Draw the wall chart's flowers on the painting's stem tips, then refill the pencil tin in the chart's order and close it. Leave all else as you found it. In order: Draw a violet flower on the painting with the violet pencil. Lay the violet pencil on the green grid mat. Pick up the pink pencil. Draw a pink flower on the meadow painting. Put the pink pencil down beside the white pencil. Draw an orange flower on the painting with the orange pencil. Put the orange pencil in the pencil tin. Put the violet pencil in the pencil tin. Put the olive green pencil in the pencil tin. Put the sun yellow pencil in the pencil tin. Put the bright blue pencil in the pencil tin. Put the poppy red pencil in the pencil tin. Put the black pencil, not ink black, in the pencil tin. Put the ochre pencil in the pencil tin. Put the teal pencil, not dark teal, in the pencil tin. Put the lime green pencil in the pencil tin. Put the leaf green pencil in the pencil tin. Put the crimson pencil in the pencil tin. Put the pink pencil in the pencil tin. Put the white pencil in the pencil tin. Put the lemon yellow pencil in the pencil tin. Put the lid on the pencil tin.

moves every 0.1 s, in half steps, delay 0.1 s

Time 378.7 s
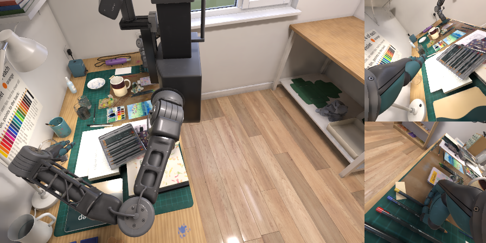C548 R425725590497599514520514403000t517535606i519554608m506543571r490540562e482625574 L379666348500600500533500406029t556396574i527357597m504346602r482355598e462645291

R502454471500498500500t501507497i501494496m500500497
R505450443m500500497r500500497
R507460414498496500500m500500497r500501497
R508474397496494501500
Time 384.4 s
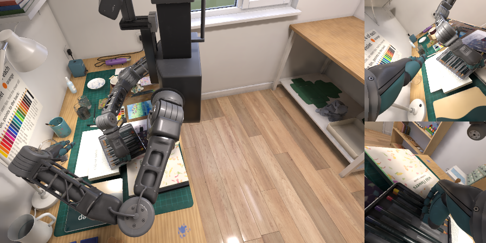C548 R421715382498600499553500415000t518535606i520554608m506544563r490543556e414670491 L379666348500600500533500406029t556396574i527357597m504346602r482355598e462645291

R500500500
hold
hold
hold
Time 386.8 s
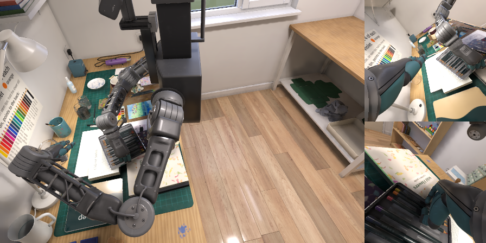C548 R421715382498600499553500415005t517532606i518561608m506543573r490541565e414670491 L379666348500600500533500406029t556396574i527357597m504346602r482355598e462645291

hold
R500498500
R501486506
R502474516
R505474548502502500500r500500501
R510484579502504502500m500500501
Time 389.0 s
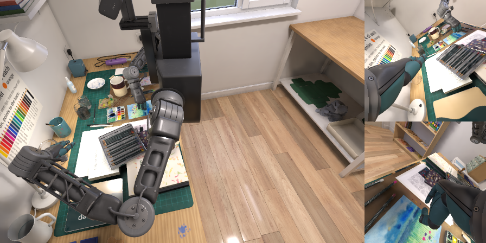C548 R431712481496600506537507407005t517532606i518562608m506543574r490541566e467637571 L379666348500600500533500406029t556396574i527357597m504346602r482355598e462645291

R499504613
R497504614502504500500
R496504614504506499500
R494504614504506501500
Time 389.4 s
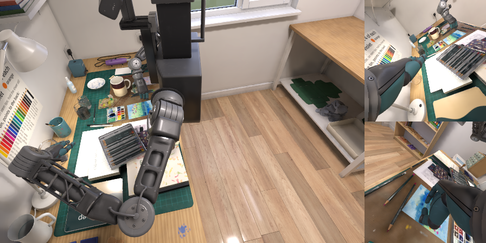C548 R431713502496600507534508406005t517532606i518562608m506543574r490541566e482623574 L379666348500600500533500406029t556396574i527357597m504346602r482355598e462645291

R494504614502504502500e548464497
R492504615502504500500e538476496
R489504613504506499500e528484496
R491506613
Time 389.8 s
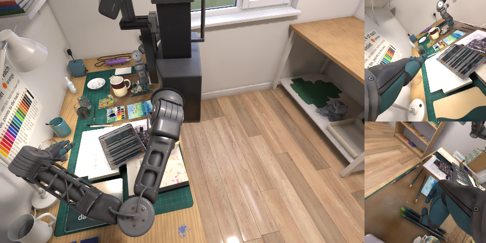C548 R429714529496600509530510405005t517532606i518562608m506543574r490541566e491617573 L379666348500600500533500406029t556396574i527357597m504346602r482355598e462645291

R491504613504504501500
R491504613502504502500
R489504613502506500500
R489504613504506499500
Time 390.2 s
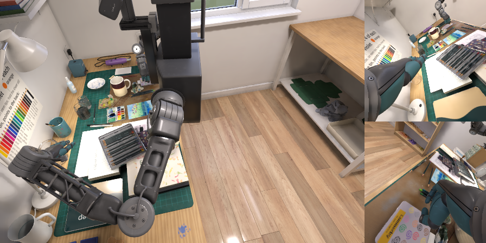C548 R428715550496599510527511404005t517532606i518562608m506543574r490541566e493615572 L379666348500600500533500406029t556396574i527357597m504346602r482355598e462645291

R489504613504504499500
R491504613504504499500
R491506613504504499500
R491506611504504501500
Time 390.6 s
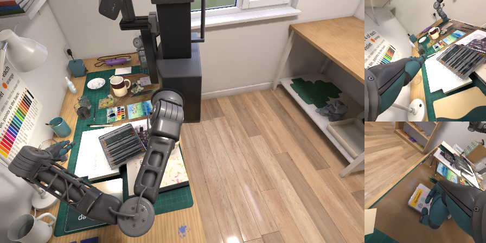C548 R425716574497599512524512404005t517532606i518562608m506543574r490541566e489618573 L379666348500600500533500406029t556396574i527357597m504346602r482355598e462645291

R491506599502504502500
R494508580502504500500
R496512555
R497514531
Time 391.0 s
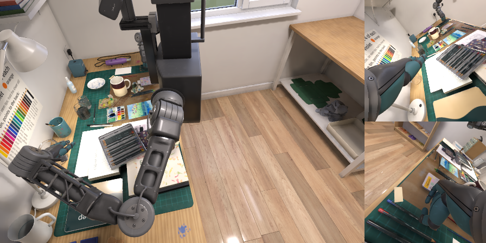C548 R424718594497599513521513403005t517532606i518562608m506543574r490541566e483624574 L379666348500600500533500406029t556396574i527357597m504346602r482355598e462645291

R498510512
hold
hold
hold
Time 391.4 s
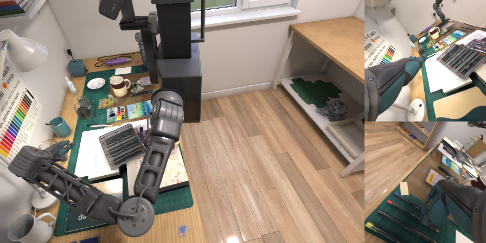C548 R423719596497599513521514403005t517532606i518562608m506543574r490541566e482625574 L379666348500600500533500406029t556396574i527357597m504346602r482355598e462645291

R500502500
R500506500502502502500
R500510500
R500510500
R500510500
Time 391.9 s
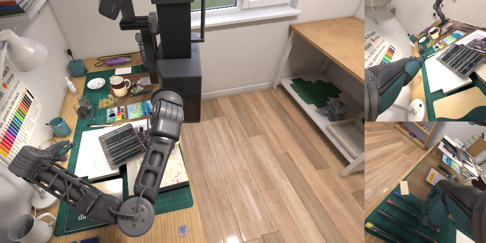C548 R423721596497599514520515403005t517532606i518562608m506543574r490541566e481625574 L379666348500600500533500406029t556396574i527357597m504346602r482355598e462645291

R500510500
R500510500
R500510500
R500510500
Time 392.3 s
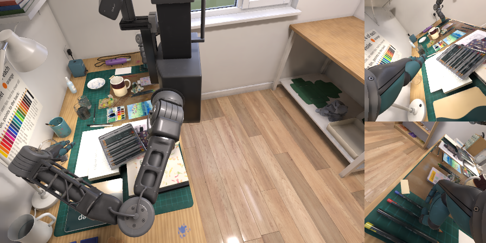C548 R423723596497599514520515403005t517532606i518562608m506543574r490541566e481626574 L379666348500600500533500406029t556396574i527357597m504346602r482355598e462645291

R500510500
R500512500
R500512500
R500512500
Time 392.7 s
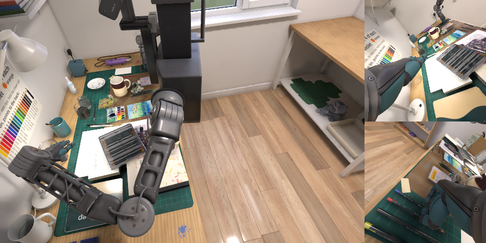C548 R423725596497599514520514403005t517532606i518562608m506543574r490541566e480627574 L379666348500600500533500406029t556396574i527357597m504346602r482355598e462645291

R500510500
R500510500
R500510502
R500512502
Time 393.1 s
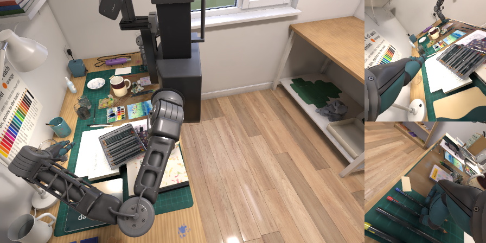C548 R423727596497599514520514403005t517532606i518562607m506543574r490541566e479628574 L379666348500600500533500406029t556396574i527357597m504346602r482355598e462645291

R500500500
hold
hold
hold
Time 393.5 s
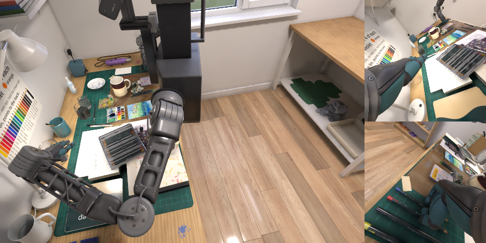C548 R423727596497599514520514403005t517532606i518562607m506543574r490541566e479628574 L379666348500600500533500406029t556396574i527357597m504346602r482355598e462645291

hold
R500500500i499500501
Rt500505500i500496501
R500502500i500495500
Ri501495500
Ri501495500
R500502502t500501500i501495500
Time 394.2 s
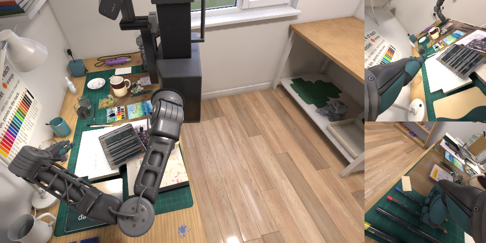C548 R423727596497599514520514403000t518537606i519557608m506543574r490541566e479628574 L379666348500600500533500406029t556396574i527357597m504346602r482355598e462645291

Rt500497500i500499500
R500502500t500500498i500499498m500500499r500500499
Rt500504497i500497497m500500497r500500497
Rt501504498
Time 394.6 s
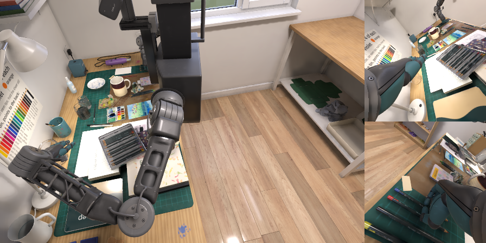C548 R423728596497599514520515403000t517535606i519555607m506543574r490541565e479628574 L379666348500600500533500406029t556396574i527357597m504346602r482355598e462645291

R500496500t501505498i501495498m500500497r500500497
R500480500t501506498i501494498m500500497r500500497
R499462492m500500497
R501450467t500507497i501494497m500500497r500500497
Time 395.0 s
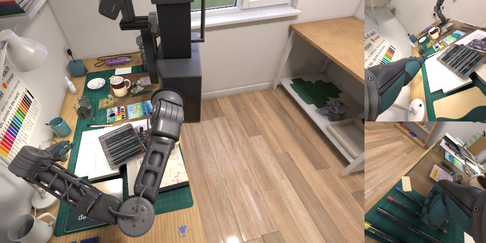C548 R423725596497599514520515403000t518535606i519554608m506543570r490541561e481626574 L379666348500600500533500406029t556396574i527357597m504346602r482355598e462645291

R503450439498498500500m500500497
R505460412498496500500m500500497r500501497
R504474396498494498500
R505482390496494499500m500500497r500501498
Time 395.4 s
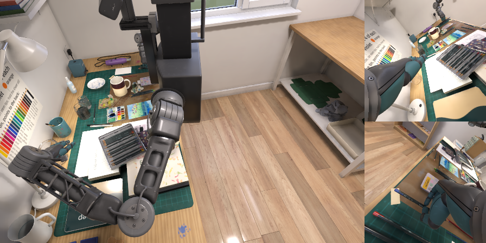C548 R424716582496599514522515404000t517535607i519554608m507543566r490541558e489618573 L379666348500600500533500406029t556396574i527357597m504346602r482355598e462645291

R505486388
R507488390496496501500
R507490390496494499500m500502499r499501499
R505492390496494499500
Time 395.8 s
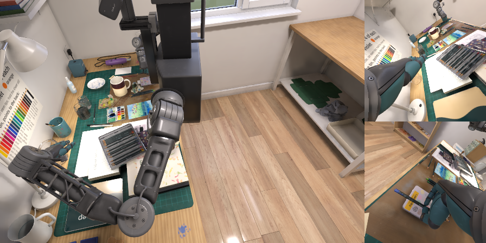C548 R425712558496599512526513404000t517535607i519554608m507543563r490542556e492614572 L379666348500600500533500406029t556396574i527357597m504346602r482355598e462645291

R505494388496496499500
R507494388496496501500
R507492388498494500500
R505492390498494498500
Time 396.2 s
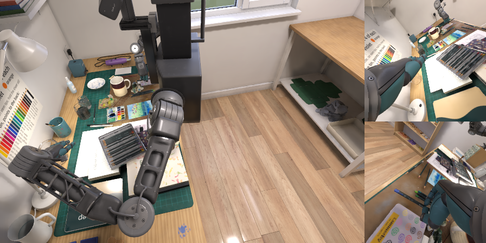C548 R427711535496599510529511405000t517535607i519554608m507545563r489543556e491615573 L379666348500600500533500406029t556396574i527357597m504346602r482355598e462645291

R503494390496494499500
R501494389
R501492389496496501500
R499492389496494499500
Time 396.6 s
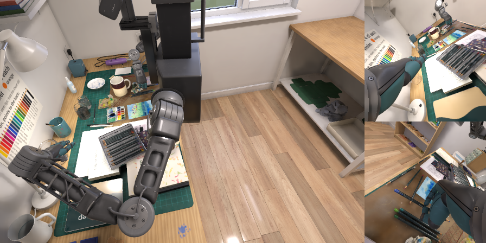C548 R427709511496600509533510406000t517535607i519554608m507545563r489543556e483621574 L379666348500600500533500406029t556396574i527357597m504346602r482355598e462645291

R497492389496494499500
R497492387498494498500
R495492387498494500500
R493492388496494501500e413568473
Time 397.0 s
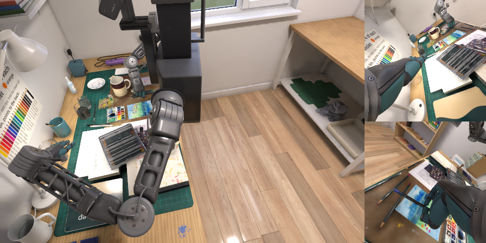C548 R427708488497600507537508408000t517535607i519554608m507545563r489543556e468636572 L379666348500600500533500406029t556396574i527357597m504346602r482355598e462645291

R489492390496494499500e405564464
R487492391498494498500
R487492389498494498500
R487490389496494501500
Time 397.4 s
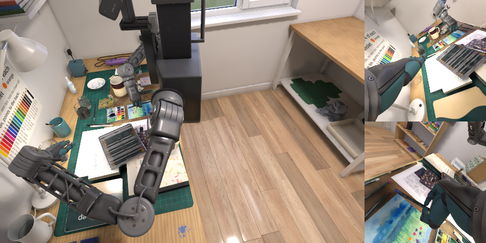C548 R425706465497600505541506409000t517535607i519554608m507545563r489543556e447650562 L379666348500600500533500406029t556396574i527357597m504346602r482355598e462645291

R485490391496494501500
R483490391496494499500
R481492390498494498500
R481492390498494498500
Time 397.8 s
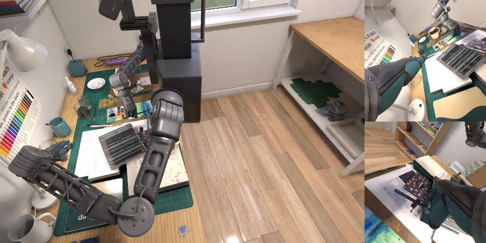C548 R421704441497600503545504411000t517535607i519554608m507545563r489543556e429660544 L379666348500600500533500406029t556396574i527357597m504346602r482355598e462645291

R481492390496494501500e434518401
R479494392496494501500
R479496392496494501500
R481500392496494499500
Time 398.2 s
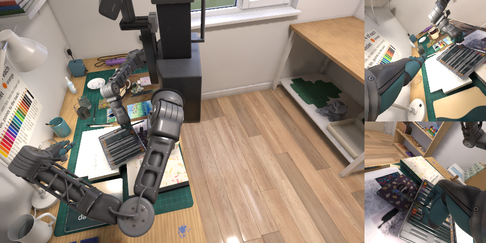C548 R416702415498600501550502413000t517535607i519554608m507545563r489543556e417664522 L379666348500600500533500406029t556396574i527357597m504346602r482355598e462645291

R482504396496494499500
R484516413498496500500
R488524437
R495530468498498500500
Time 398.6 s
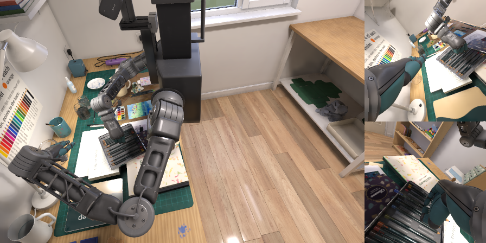C548 R413704398499600500553501415000t517535607i519554608m507545563r489543556e412666503 L379666348500600500533500406029t556396574i527357597m504346602r482355598e462645291

R499528492
R500516502
hold
hold
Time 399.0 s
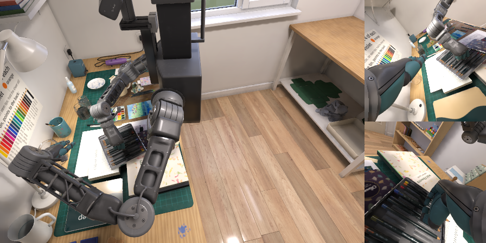C548 R413709395499600499553500415000t517535607i519554608m507545563r489543556e413667502 L379666348500600500533500406029t556396574i527357597m504346602r482355598e462645291

R500502500
R500506500
R500508502
R500510500
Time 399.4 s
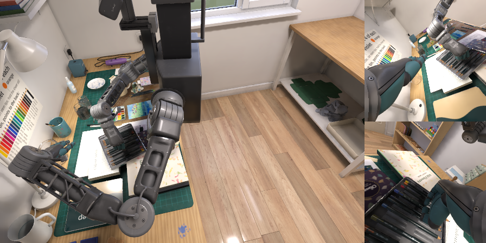C548 R413710395499600499553500415000t517535607i519554608m507545563r489543556e413668503 L379666348500600500533500406029t556396574i527357597m504346602r482355598e462645291

R500510500
R500510500500502502500
R500510500
R500510502
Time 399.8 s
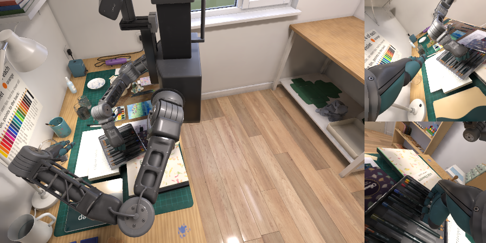C548 R413712395498600499552501415000t517535607i519554608m507545563r489543556e414669503 L379666348500600500533500406029t556396574i527357597m504346602r482355598e462645291

R500508500
R500506500
R500506500
R500508500
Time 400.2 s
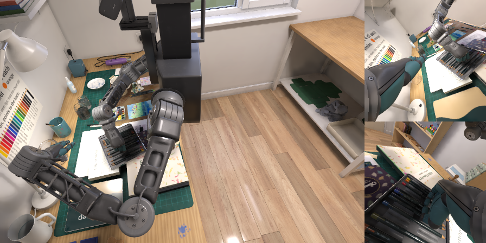C548 R413714395498600499552501415000t517535607i519554608m507545563r489543556e414669503 L379666348500600500533500406029t556396574i527357597m504346602r482355598e462645291

R500508500
R502506500
R500506500
R500508500
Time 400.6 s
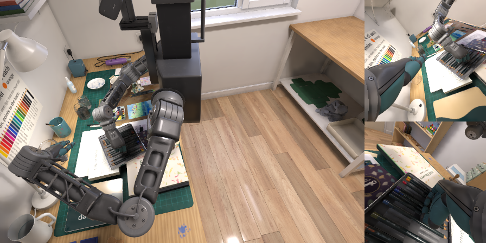C548 R413715395498600499552501415000t517535607i519554608m507545563r489543556e415670503 L379666348500600500533500406029t556396574i527357597m504346602r482355598e462645291

R500500500
hold
hold
hold
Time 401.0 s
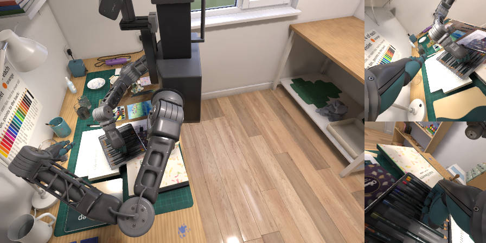C548 R413715395498600499552501415000t517535607i519554608m507545563r489543556e415670503 L379666348500600500533500406029t556396574i527357597m504346602r482355598e462645291

hold
hold
R500498500
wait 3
Rt501504498i501497498
Rt500499500i500499500
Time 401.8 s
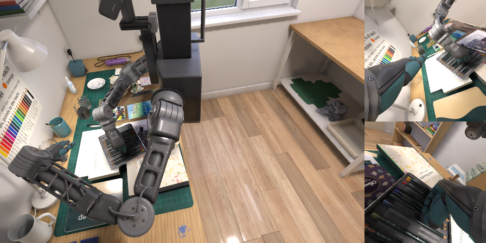C548 R413715395498600499552501415000t517535607i519554608m507545563r489543556e415670503 L379666348500600500533500406029t556396574i527357597m504346602r482355598e462645291

Rt500498500i500502500
Rt500495500i499505500
Rt500496500i499508500m500499502r500499502
Rt500499500m500498506r500499505
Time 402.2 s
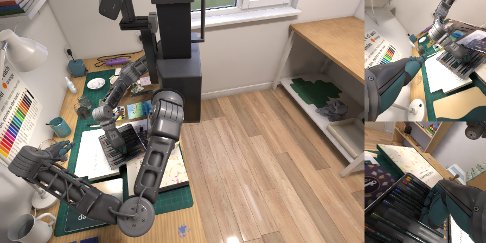C548 R413715395498600499552501415006t517531607i518560608m507545564r489542557e415670503 L379666348500600500533500406029t556396574i527357597m504346602r482355598e462645291

Rm500498507r501499505
Rm500499507r501499506
Rm500500505r500499505
Rm500501504r500499504
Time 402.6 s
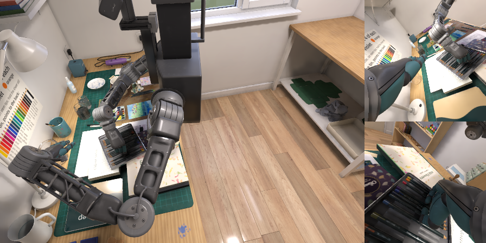C548 R413715395498600499552501415005t517532607i518562608m507543572r490541563e415670503 L379666348500600500533500406029t556396574i527357597m504346602r482355598e462645291

hold
Rr500500501
Rr500500501
R501492504
R501478508
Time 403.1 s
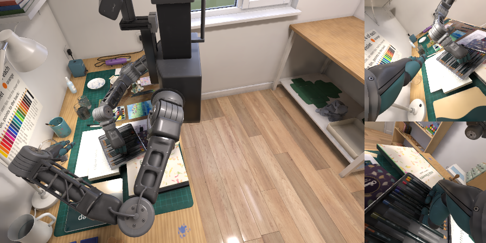C548 R413714396498600499552501415006t517532607i518562608m507544574r490540566e415670503 L379666348500600500533500406029t556396574i527357597m504346602r482355598e462645291

R505472530
R510480561502502500500
R514490591502506500500
R516496605502506500500
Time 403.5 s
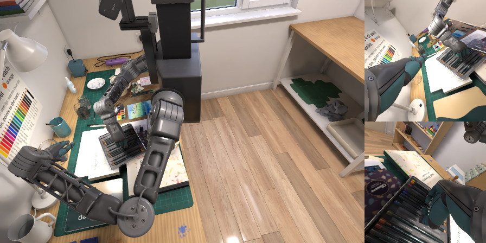C548 R415710407497600500551501414006t517532607i518562608m507544574r490540566e416668514 L379666348500600500533500406029t556396574i527357597m504346602r482355598e462645291

R519498608502506500500
R519500608502506500500
R519504608504506499500
R519506608504504501500e556468597
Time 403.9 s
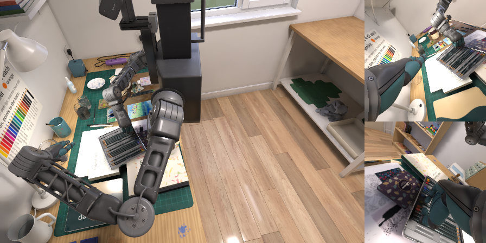C548 R419710433497600502546503411006t517532607i518562608m507544574r490540566e427665537 L379666348500600500533500406029t556396574i527357597m504346602r482355598e462645291

R517504609502504502500
R517504609502506500500
R517504609504506499500
R517506609504506499500
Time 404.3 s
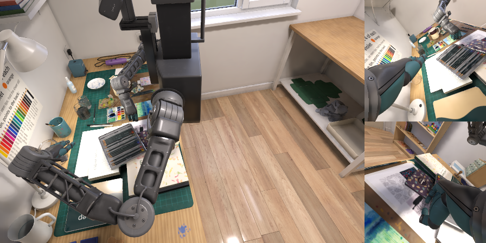C548 R423711456496600503543505410006t517532607i518562608m507544574r490540566e442656556 L379666348500600500533500406029t556396574i527357597m504346602r482355598e462645291

R513506609
R511504610502506500500
R511504610504506501500
R509504610504506501500
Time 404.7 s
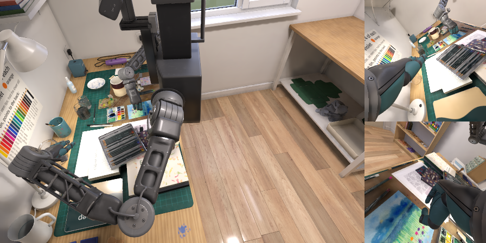C548 R426712479496600505539506408006t517532607i518562608m507544574r490540566e461643569 L379666348500600500533500406029t556396574i527357597m504346602r482355598e462645291

R507506610502504500500
R505504611502506500500
R503504611504506499500
R503504611504504501500
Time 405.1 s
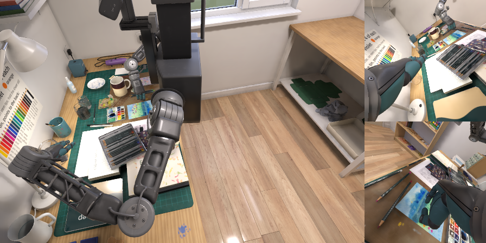C548 R427713500497600506536507407006t517532607i518562608m507544574r490540566e477628573 L379666348500600500533500406029t556396574i527357597m504346602r482355598e462645291

R501504611502504502500
R499504611502506500500
R497504612504506499500
R495504610e530480497
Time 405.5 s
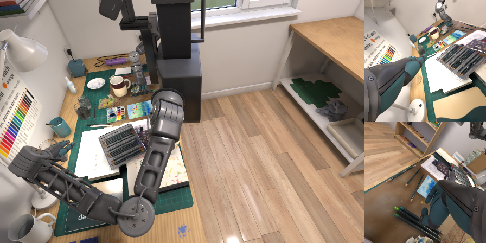C548 R427714523496600508532509406006t517532607i518562608m507544574r490540566e486618573 L379666348500600500533500406029t556396574i527357597m504346602r482355598e462645291

R495504610502504500500
R495504610502504502500
R495504610504504501500
R495504610504506499500
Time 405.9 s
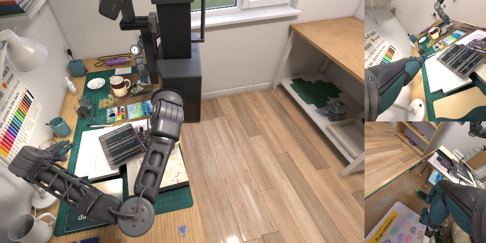C548 R425714546496599509530510405006t517532607i518562608m507544574r490540566e490616573 L379666348500600500533500406029t556396574i527357597m504346602r482355598e462645291

R495504610504506499500
R495504610
R495506610502504500500
R495506610504506499500
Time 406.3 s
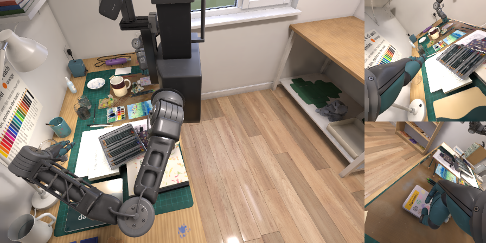C548 R424716573497599511525511404006t517532607i518562608m507544574r490540566e489617573 L379666348500600500533500406029t556396574i527357597m504346602r482355598e462645291

R493506608
R493504608504504501500
R494506602
R496506590504504499500
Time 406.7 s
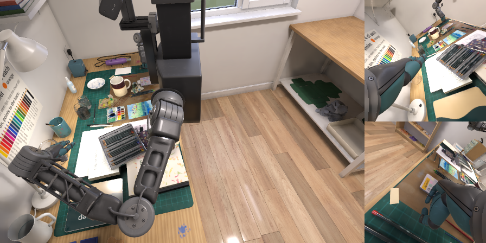C548 R423717593497599512523513404006t517532607i518562608m507544574r490540566e483623574 L379666348500600500533500406029t556396574i527357597m504346602r482355598e462645291

R496510565
R498514541502502500500
R499512520
hold
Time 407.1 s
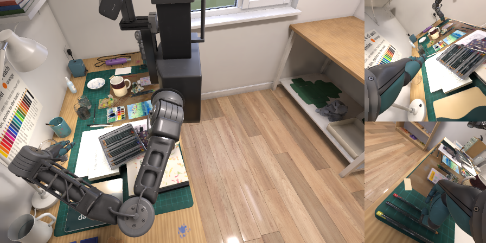C548 R422719603497599513521513403006t517532607i518562608m507544574r490540566e478628574 L379666348500600500533500406029t556396574i527357597m504346602r482355598e462645291

hold
hold
R500502500
R498508500
R498510500500502502500
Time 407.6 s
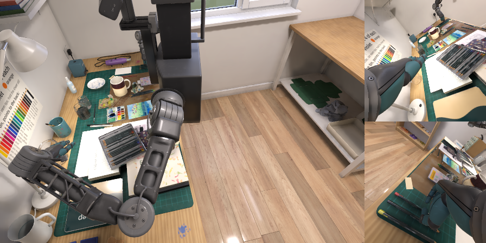C548 R422720603497599513521513403006t517532607i518562608m507544574r490540566e477628573 L379666348500600500533500406029t556396574i527357597m504346602r482355598e462645291

R498512498
R500510500502502500500
R498510498
R498510500
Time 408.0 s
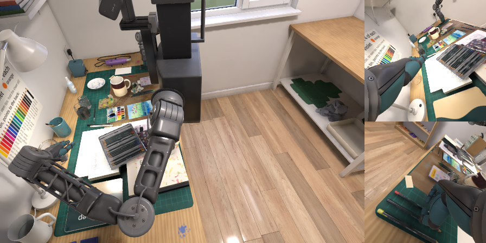C548 R422722603497599514520514403006t517532607i518562608m507544574r490540566e477629573 L379666348500600500533500406029t556396574i527357597m504346602r482355598e462645291

R500512500
R500512500
R500512500
R500512500
